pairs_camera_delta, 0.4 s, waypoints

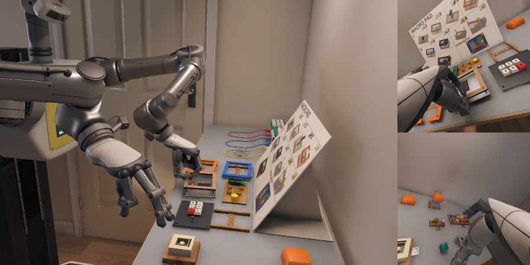R -98 143 577, 25 96 12, 67 -8 -74, 104, tips 9 -10 133, 26 112 135, 7 113 135, -11 43 72. L -38 145 1020, 2 97 25, -100 4 -7, 0, tips 18 -42 122, 19 -62 125, 7 -49 67, -11 -46 60. Base. Camera 481, 2 -95 -30

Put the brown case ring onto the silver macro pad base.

R: position x=+0 y=+0 z=+0 rotation rx=-0.1 ry=+0.0 rz=+0.0 thumb thumb_x=+0 thumb_y=+0 thumb_z=+0 index index_x=+0 index_y=+0 index_z=+0 ring ring_x=-1 ring_y=+0 ring_z=-1 | L: position x=+0 y=+13 z=+4 rotation rx=-0.1 ry=+0.0 rz=-0.1 thumb thumb_x=+3 thumb_y=-9 thumb_z=-3 index index_x=+1 index_y=+10 index_z=-5 middle middle_x=+0 middle_y=+1 middle_z=+1 ring ring_x=+0 ring_y=+0 ring_z=+0 | base forward=+0 left=+0 turn_left=+0.0
